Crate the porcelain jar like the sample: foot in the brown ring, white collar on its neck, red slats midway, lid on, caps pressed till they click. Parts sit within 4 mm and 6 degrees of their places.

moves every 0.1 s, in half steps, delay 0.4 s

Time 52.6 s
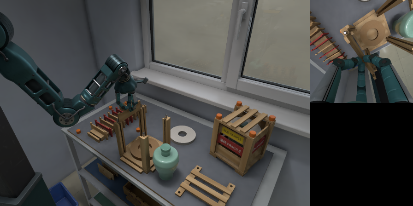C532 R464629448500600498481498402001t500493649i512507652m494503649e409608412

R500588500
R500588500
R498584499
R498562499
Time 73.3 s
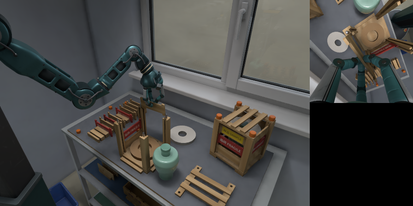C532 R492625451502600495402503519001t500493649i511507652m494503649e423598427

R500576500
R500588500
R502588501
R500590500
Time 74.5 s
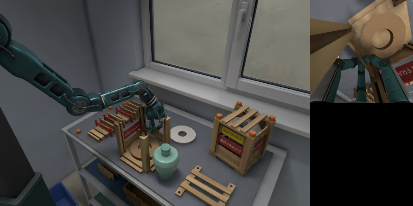C532 R493666451497600501402497519001t500493649i511507652m494503649e419602422

Rt500486503i506504500m488507503
Rt500487503i506504501m487507504
Rt500495501i503502501m494504502
Rt500500501m498501500
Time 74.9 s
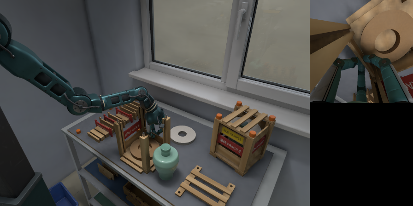C532 R493672451498600502402498519003t500492649i512507652m494504649e419601422

Rt500502500m501499500
R500496500t500503500i498499500m502499500
R500472500t500504498i495497498m505497498
R500444500t500502500i498499500m502499500
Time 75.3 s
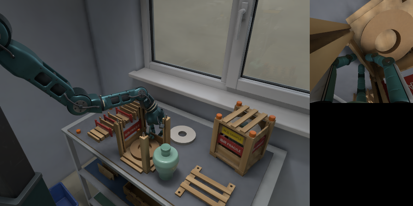C532 R493672451498600502402498519027t500477653i518510652m481511653e419602422

R500416500
R501398504
R500384515498502501500
R497378524496506501500
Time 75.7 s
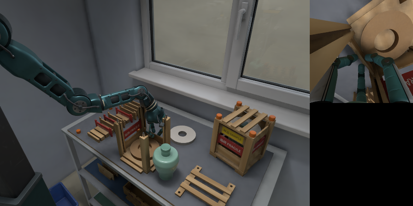C532 R493668451498600502402498519020t500481652i515509652m484509652e419602422

R482378534
R463384541498500499500
R436406548
R412432551498498499500
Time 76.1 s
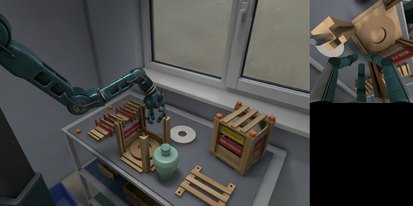C532 R492646452499600501402498520020t500481653i516509653m484509653e419601423

R395474553
R387514552499498502500
R388546547
R393564539
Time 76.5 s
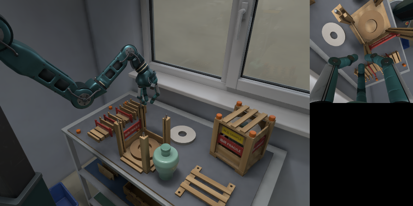C532 R481624462500600500402500520020t500481653i516509653m484509653e418599431

R399574533
R402580528
R405584526499498502500
R407586525
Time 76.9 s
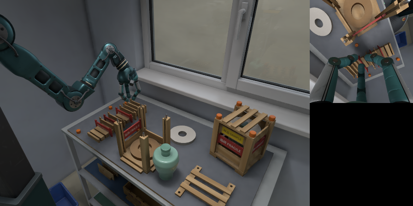C532 R460629471500600500402500519020t500481653i516509653m484509653e408603432

R414586523502498501500
R422584519502498501500
R433574514
R447562511
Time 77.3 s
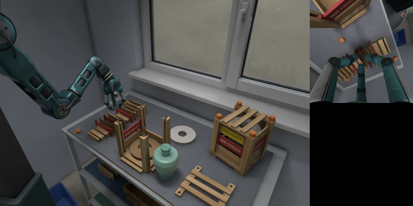C532 R440645477499600499402500519020t500481653i516509653m484509653e394609426

R462550508
R475536507502500499500
R489520503
R498506501500498500500
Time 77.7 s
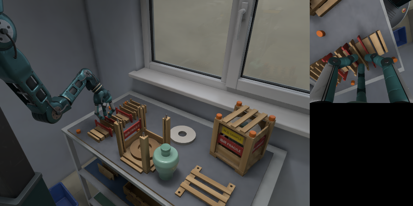C532 R425662480500600500402500518020t500481653i516509653m484509653e387611422

hold
hold
R500514500
R500528500
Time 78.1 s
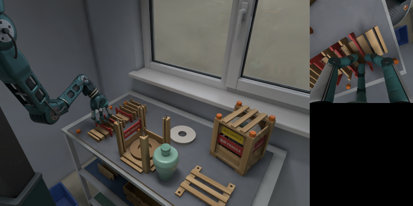C532 R420668481500600500402500518020t500481653i516509653m484509653e385612420

R500534500
R500532500t500503500i497498500m503498500
R500528500t500506500i495497500m505497500
R500524500
